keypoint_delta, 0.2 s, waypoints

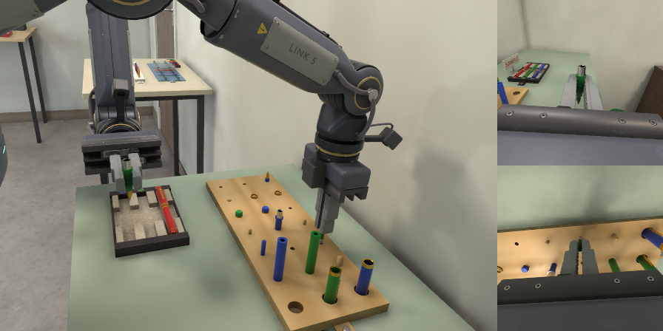R 143 335 506, 0 100 0, 35 0 -94, 5. L -144 239 438, 36 0 -93, -93 1 -36, 10. Base. Camera 374, 3 43 90, 100 -6 0

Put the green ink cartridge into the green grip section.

R498464500502500494499500504 L500500500509500504491500496 B500500500
